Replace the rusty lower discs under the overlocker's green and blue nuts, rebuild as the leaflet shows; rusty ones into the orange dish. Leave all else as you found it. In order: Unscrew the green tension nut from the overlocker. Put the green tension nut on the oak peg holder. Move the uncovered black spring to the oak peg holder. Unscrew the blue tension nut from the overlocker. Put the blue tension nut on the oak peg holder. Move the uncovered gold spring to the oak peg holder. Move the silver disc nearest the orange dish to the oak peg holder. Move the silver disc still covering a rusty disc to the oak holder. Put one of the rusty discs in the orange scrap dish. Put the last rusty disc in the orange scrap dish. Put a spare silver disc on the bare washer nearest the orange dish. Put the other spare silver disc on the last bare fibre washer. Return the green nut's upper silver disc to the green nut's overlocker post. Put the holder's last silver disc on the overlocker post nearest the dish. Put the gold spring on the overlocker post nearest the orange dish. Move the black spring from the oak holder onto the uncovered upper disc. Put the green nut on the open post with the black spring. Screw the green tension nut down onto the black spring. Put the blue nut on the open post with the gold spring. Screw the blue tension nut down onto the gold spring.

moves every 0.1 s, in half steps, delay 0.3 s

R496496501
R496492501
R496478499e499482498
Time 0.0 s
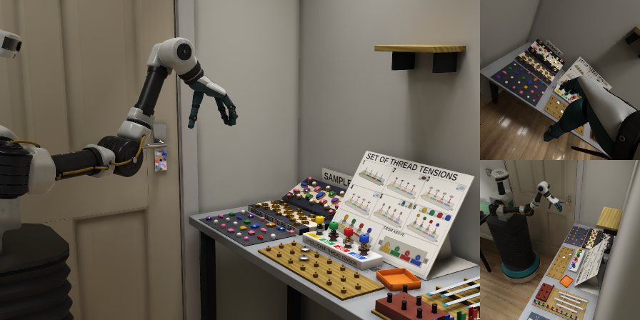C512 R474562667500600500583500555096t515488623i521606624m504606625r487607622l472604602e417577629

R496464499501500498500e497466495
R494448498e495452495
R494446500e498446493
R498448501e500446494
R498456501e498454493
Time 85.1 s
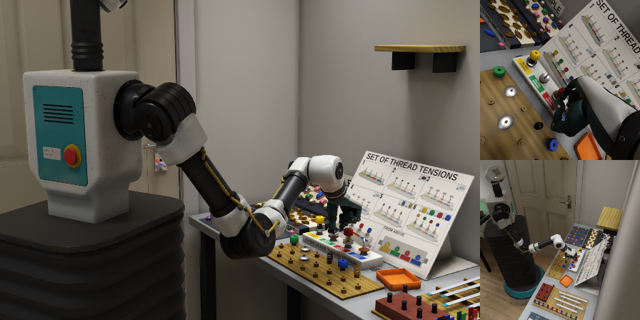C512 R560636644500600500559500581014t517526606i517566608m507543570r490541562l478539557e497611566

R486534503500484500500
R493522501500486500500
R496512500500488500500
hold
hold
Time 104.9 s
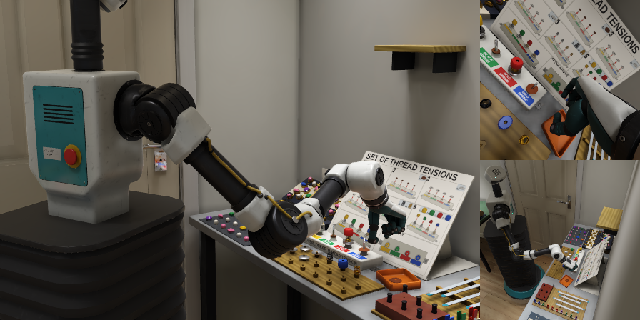C512 R585634626500600500570500571022t516521606i517573608m507544574r490541566l479539559e512602554

R487524525
R494536508
R497540501
R496540498
R496532498
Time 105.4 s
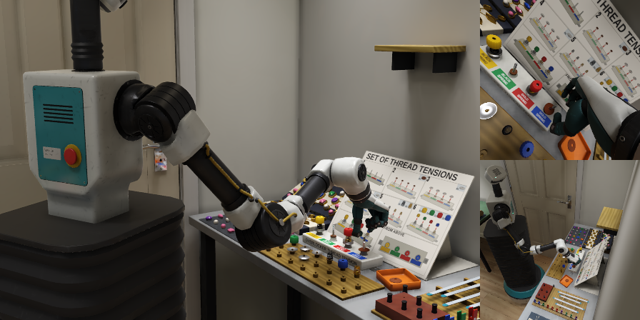C512 R579638638500600500570500571022t516521606i517573608m507544574r490541566l479539559e506605565

R496520498
R498508499
R498502499
hold
hold
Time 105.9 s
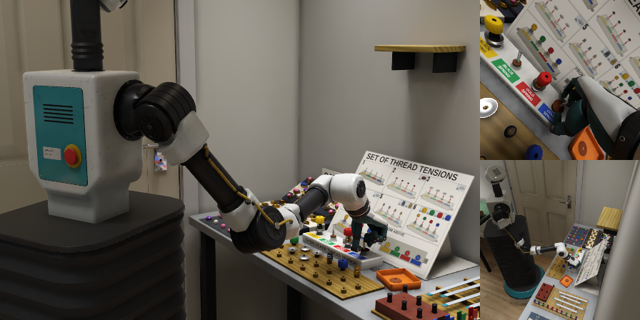C512 R579647638500600500570500571022t516521606i517573608m507544574r490541566l479539559e504607566

hold
Rt501505500i501495500
hold
Ri501495500
Ri500495500
Rt500501500
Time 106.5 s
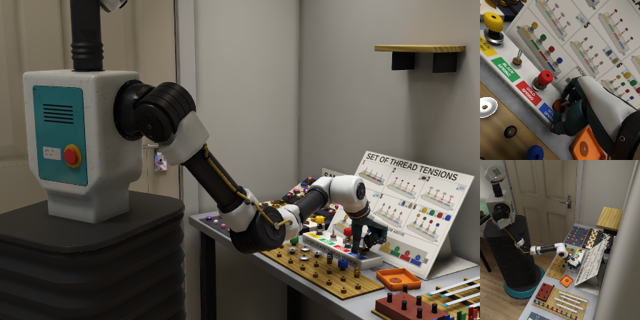C512 R579647638500600500570500571017t517525606i517569608m507544574r490541566l479539559e504607566

Rt500498500i500499500
Ri500500499m500500498r500500498l500500499
Rt500502499i500498499m500500497r500500497l500500498
hold
Rm500500498r500500498l500501498
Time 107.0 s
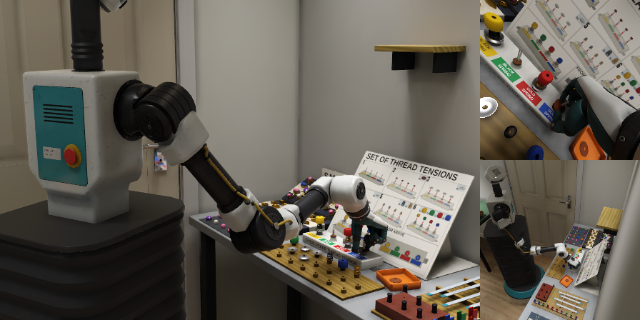C512 R579647638500600500570500571015t517525607i517566608m507544574r490541566l479539559e504607566

Rt500501500
hold
hold
R496486498
R496474498
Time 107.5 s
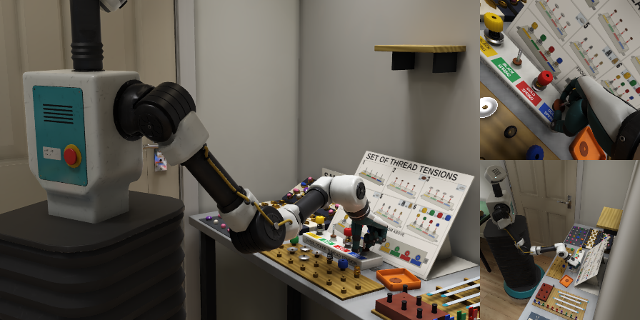C512 R579647638500600500570500571014t517526607i517566608m507544570r490540563l478540557e504607566

R498464499
R497458501
R498456499
R499458497
R503464482
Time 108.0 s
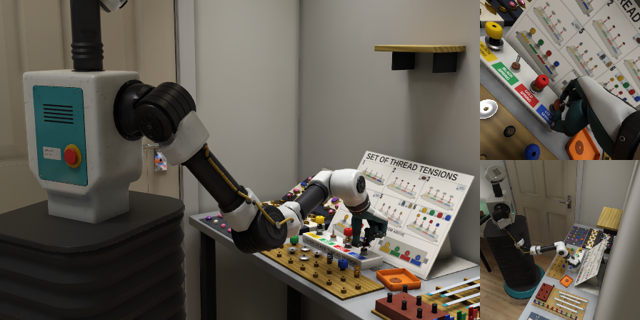C512 R579641638500600500570500571014t518526607i517566608m507544570r490540563l478540556e506606565

R512472462
R524480434
R530490415
R535502404
R537512403
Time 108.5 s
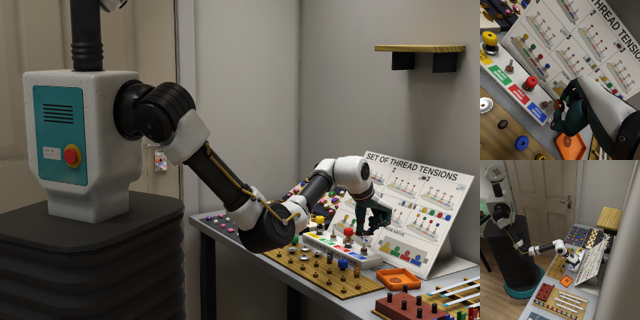C512 R582633630501600500570500571014t518526607i517566608m507544570r490540563l478540556e511603556

R534522412
R527530427
R518534449
R510536467
R504528485
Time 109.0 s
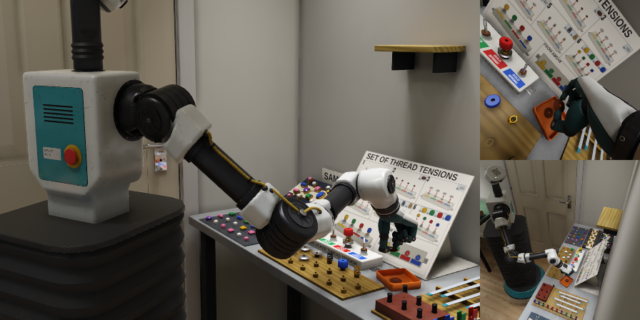C512 R592638606500600500570500571014t518526607i517566608m507544570r490540563l478540556e518593531

R501518494
R498506499
R497500501
hold
hold
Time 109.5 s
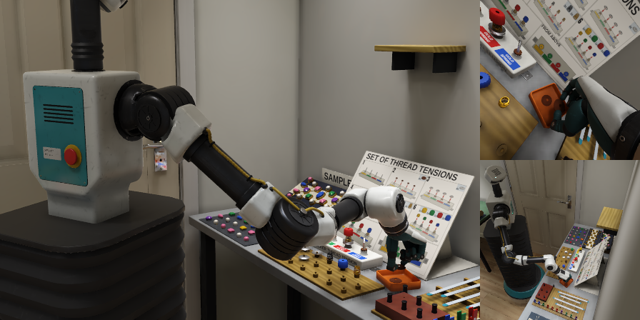C512 R594645601500600500570500571014t518526607i517566608m507544570r490540563l478540556e517594529

R497504501
R497512501
R497520501
R498524499
R496520498
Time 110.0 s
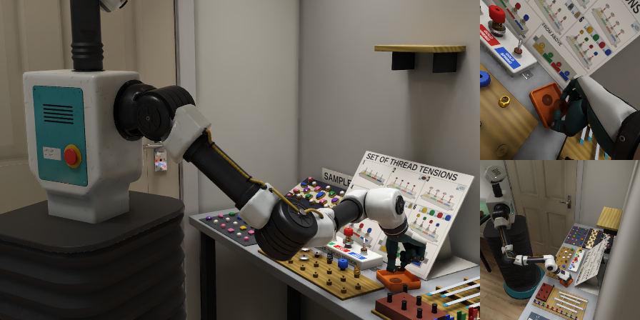C512 R594647601500600500570500571014t518526607i517566608m507544570r490540563l478540556e517594530

R496512500
hold
hold
hold
Rt499500500
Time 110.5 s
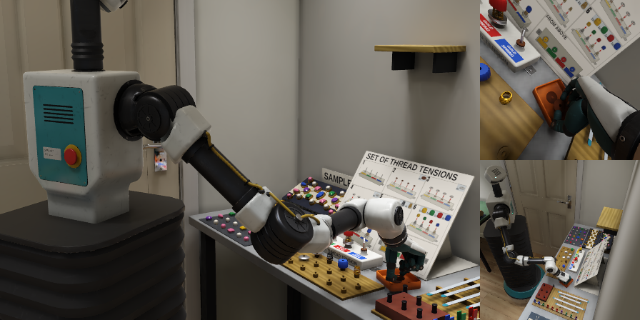C512 R594652601500600500570500571014t518526607i517566608m507544570r490540563l478540556e515597532

Rt499500500i500499500
Rt500498500i500502500
Rt500495501i499505500
Rt500495500i499506500
Rm500500502r500500502l500500501
Rt500500499m500500503l500500502
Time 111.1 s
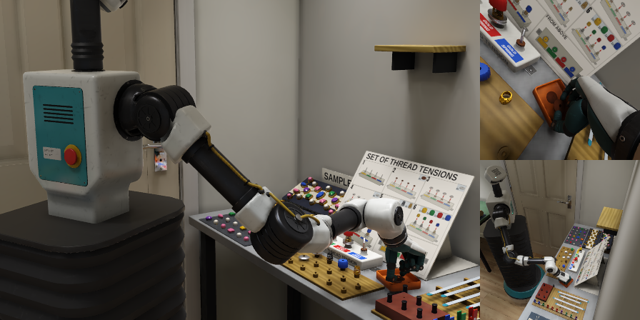C512 R594652601500600500570500571017t517524607i517568608m507544570r490540563l478540556e515597532

Ri500501500r500500502
R498490499r500500502
R497476501m499500501l500499501
R491464507500496500500
R475454518500488500500l501499501
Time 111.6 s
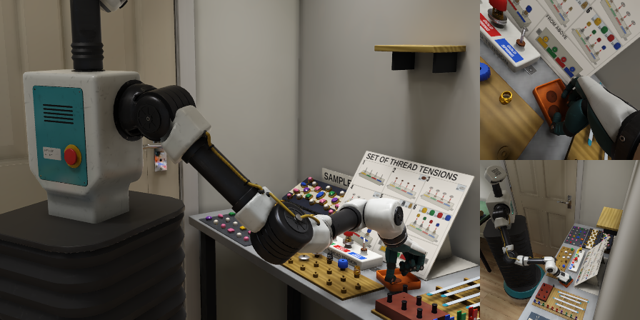C512 R594652601500600500570500571021t517522607i517572608m507544573r490540565l478540558e515597532

R453454532500484500500
R431460549500482500500
R415472561500482500500
R410480568500482500500
R409488570499482502500
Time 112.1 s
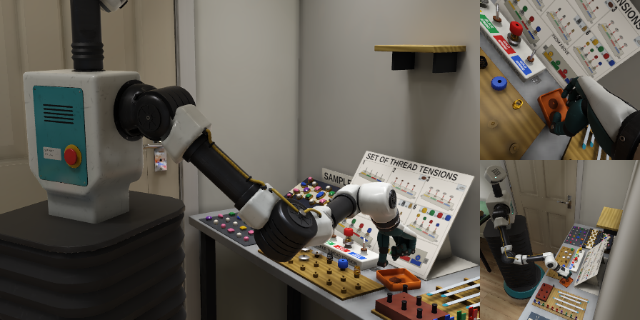C512 R585642608501600500562500578021t517522606i517572608m506544574r490540566l479539560e516595529

R407494569499482502500
R407500569500482500500
R410504568500482500500
R411512564500482500500
R417518560500482500500
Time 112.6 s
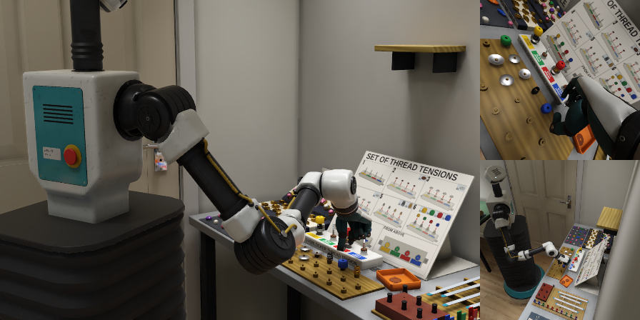C512 R560639626501600500549500587021t517522606i517572608m506544574r490540566l479539560e504608541

R430528552502482501500
R449536537500482500500
R472540520500486500500
R488538508
R496530500
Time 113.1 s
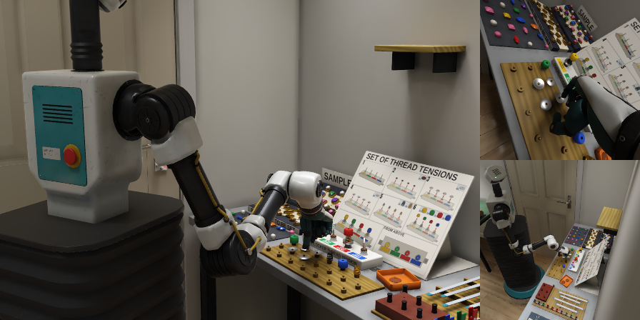C512 R541646641501600500533500594021t517522606i517572608m506544574r490540566l479539560e487617557

R498520499
R498508499
hold
hold
hold
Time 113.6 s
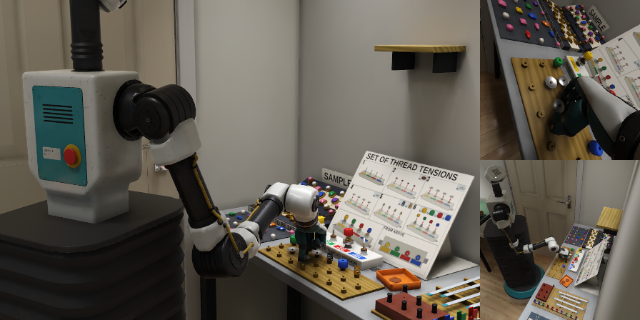C512 R539654642500600500530500595021t517522606i517572608m506544574r490540566l479539560e484618557

R500498500
hold
R499498502
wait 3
Rt500505500i500495500
hold
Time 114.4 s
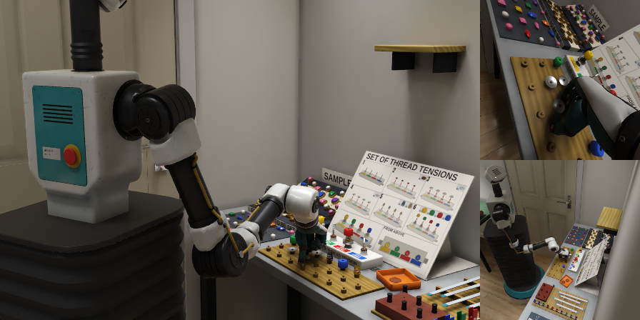C512 R540654642500600500531500595021t517522606i517572608m506544574r490540566l479539560e484618557

Ri501495500
Rt500502500i500495500
hold
Rt500498499i500498499
Rm501500498r500500498l500500498
Rt500501500i500497499m501500497r500500497
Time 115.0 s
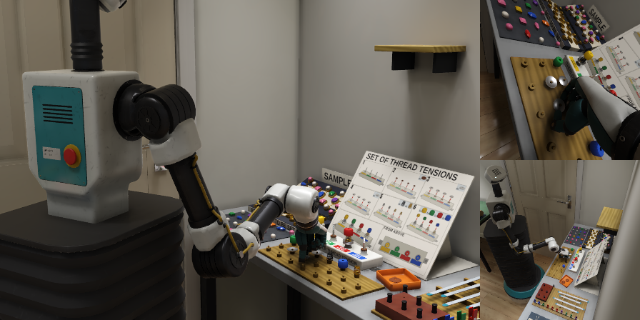C512 R539654642500600500531500595014t517526607i517567608m506544574r490540566l479539560e484618557

Rt500502500
Rm500500498l500501498
Rr500501499
hold
hold
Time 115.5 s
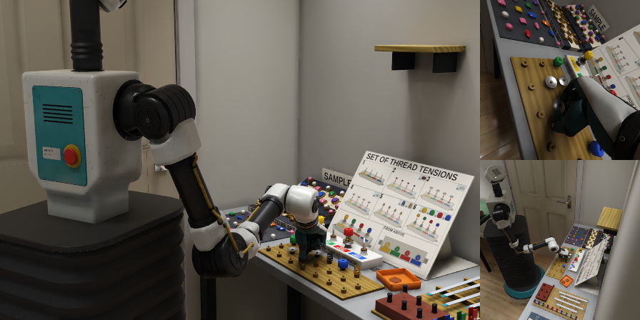C512 R539654642500600500531500595014t517526607i517565608m507544571r490540563l479539558e484618557

R497500501
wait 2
R498494499
R498484499
R497468501
R499454502
R512440498500508500500
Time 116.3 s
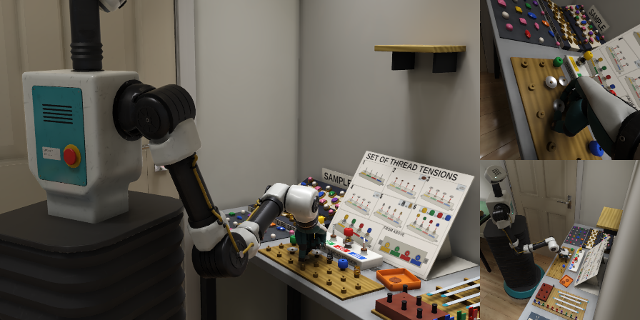C512 R539653642500600500531500595014t517526607i517565608m507544570r490541562l479540556e484618557

R528432497500516500500
R557436494500520500500
R582448492500522500500
R598464490500522500500
R600478491500520500500
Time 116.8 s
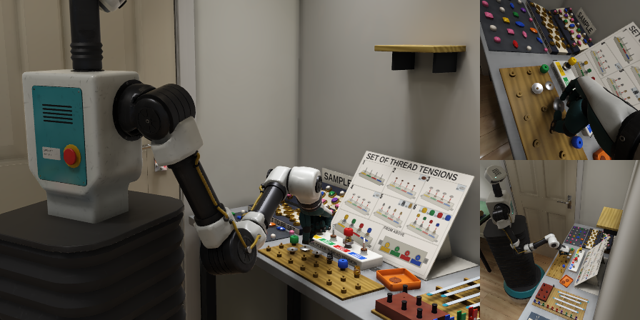C512 R546638641500600500540500592014t517526607i517565608m507544570r490541562l479540556e492615558

R591488491500520500500
R577498492500522500500
R564506493499522497500
R548510495499520497500
R525512498501520498500
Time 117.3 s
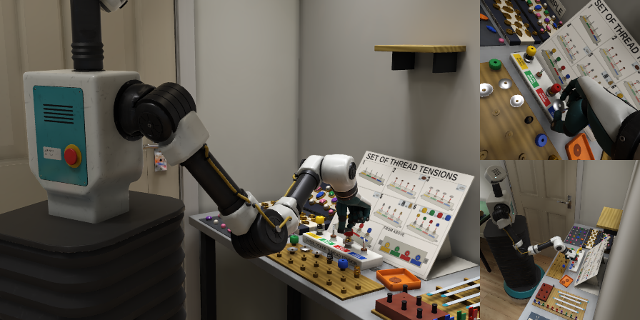C512 R572634639499600500557500582014t517526607i517565608m507544570r490541562l479540556e507606562

R510510498501520498500
R501504498501512498500
hold
hold
hold
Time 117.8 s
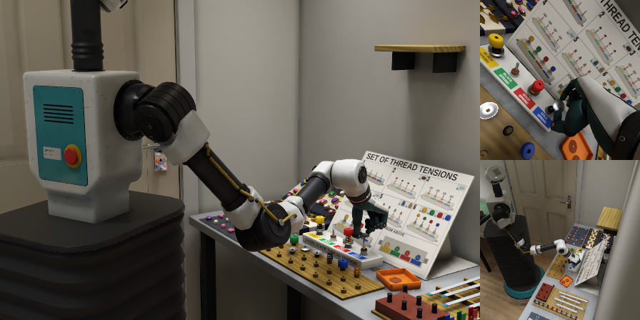C512 R579637638500600500570500571014t517526607i517565608m507544570r490541562l479540556e507605565

hold
hold
hold
R496494498
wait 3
R498502499
R498506499
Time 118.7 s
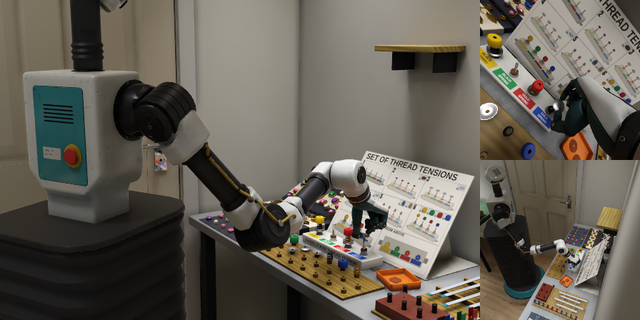C512 R579637638500600500570500571014t517526607i517565608m507544570r490541562l479540556e507605565

R498506499
R497502501
R496502500
hold
hold
R498498499
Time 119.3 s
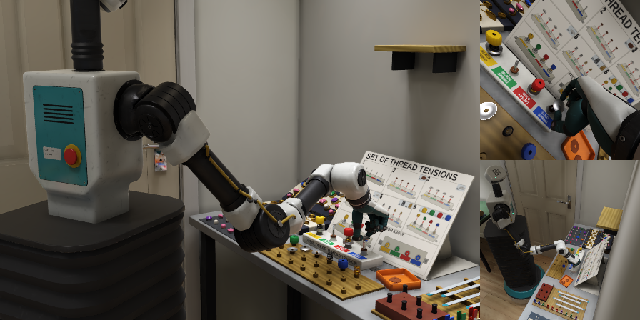C512 R579639638500600500570500571014t517526607i517565608m507544570r490541562l479540556e506605565

hold
hold
R498500499
R498504499
R496506500
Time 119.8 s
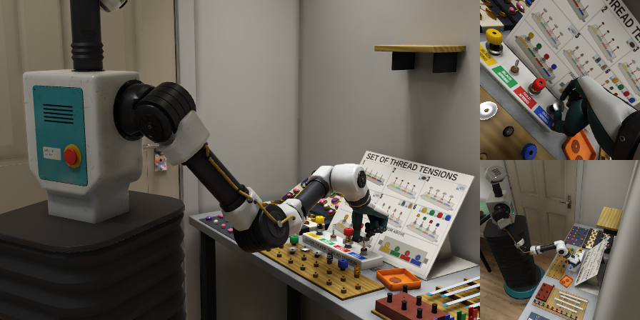C512 R579640638500600500570500571014t517526607i517565608m507544570r490541562l479540556e506605565

R496508498
R496508498
R497504501
R497502501
hold
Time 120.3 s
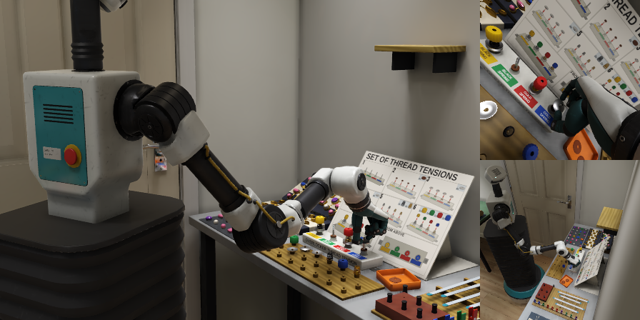C512 R579642638500600500570500571014t517526607i517565608m507544570r490541562l479540556e506606565

R496502498
hold
hold
R498500499
R498498499
